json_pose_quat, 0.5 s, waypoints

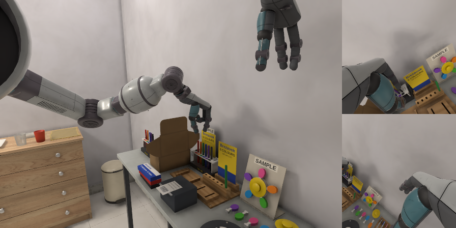R 601 -415 546, 0 0 -100, 100 0 0, 119, tips 21 -14 152, 30 130 154, 6 130 155. L 730 -59 282, 1 -1 -100, -98 19 -1, 11, tips 21 -36 153, 23 -81 155, 9 -54 93. Base. Camera 77 -639 542, 63 75 -21, 76 -65 -4
{"right": {"position": [0.601, -0.415, 0.546], "rotation": [0.001, 0.707, 0.707, -0.001], "gripper": 0.119, "thumb": [0.021, -0.014, 0.152], "index": [0.030, 0.130, 0.154], "middle": [0.006, 0.130, 0.155]}, "left": {"position": [0.730, -0.059, 0.282], "rotation": [0.002, -0.638, 0.770, -0.007], "gripper": 0.011, "thumb": [0.021, -0.036, 0.153], "index": [0.023, -0.081, 0.155], "middle": [0.009, -0.054, 0.093]}, "base": [0.000, 0.000, 0.000]}

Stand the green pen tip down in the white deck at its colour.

{"right": {"rotation": [0.001, 0.707, 0.707, 0.000]}, "left": {"position": [0.736, -0.185, 0.180], "rotation": [0.000, -0.638, 0.770, -0.002], "thumb": [0.021, -0.035, 0.153], "index": [0.023, -0.081, 0.154], "middle": [0.009, -0.055, 0.092]}}
